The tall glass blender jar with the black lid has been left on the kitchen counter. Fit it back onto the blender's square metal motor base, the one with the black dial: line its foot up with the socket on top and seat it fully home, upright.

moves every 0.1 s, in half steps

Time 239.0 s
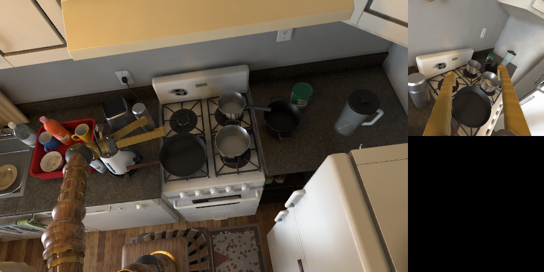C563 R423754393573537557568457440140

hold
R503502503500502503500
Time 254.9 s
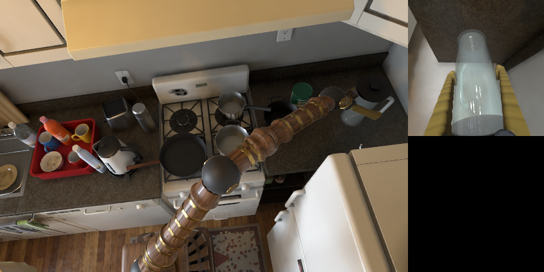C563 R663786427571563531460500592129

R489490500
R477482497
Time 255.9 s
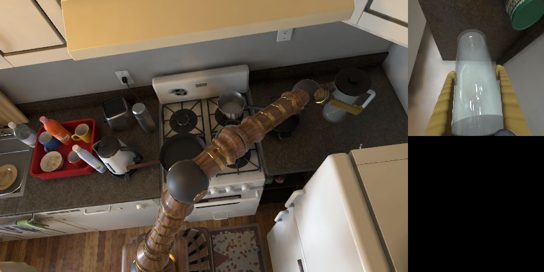C563 R632764422572562531460500592129

R407438487
R405442489
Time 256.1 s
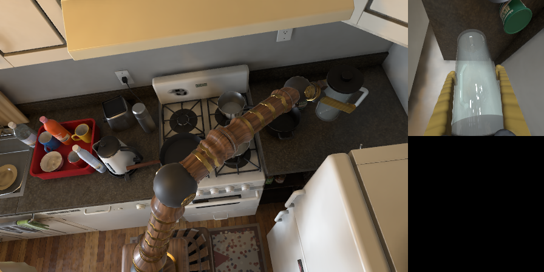C563 R625759421572562531460500592129

R403446489497498503500
R398452493
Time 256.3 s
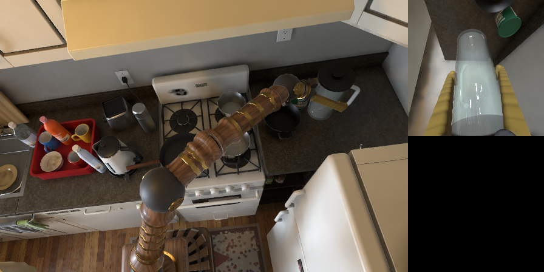C563 R614753420572562531460500592129

R394460494500498503500
R394468494500496503500
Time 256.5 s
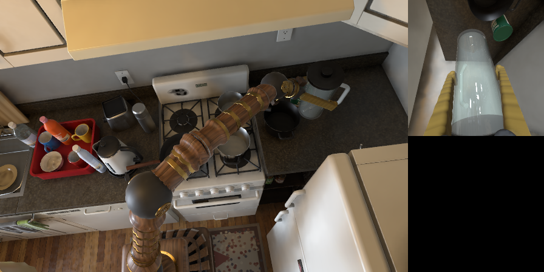C563 R600748419571562532459500591129

R393474495
R390480498497496503500
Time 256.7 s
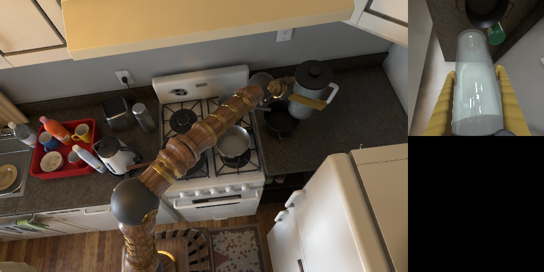C563 R588745418571562533458500591129

R388488500497494503500
R388494500499494504500
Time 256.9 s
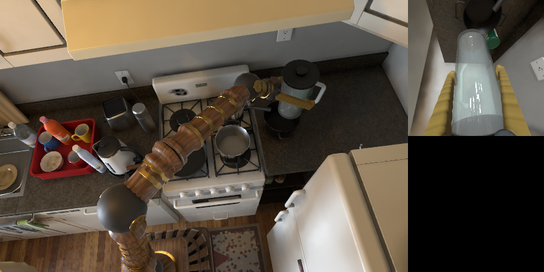C563 R576744418571562534456500590129

R388498500499494504500
R388498500499494504500
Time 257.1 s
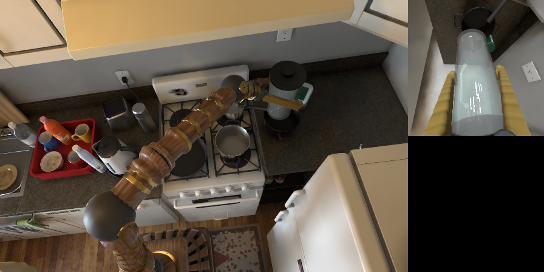C563 R563743418570562535455500589129

R390498501499494504500
R388498502499492504500
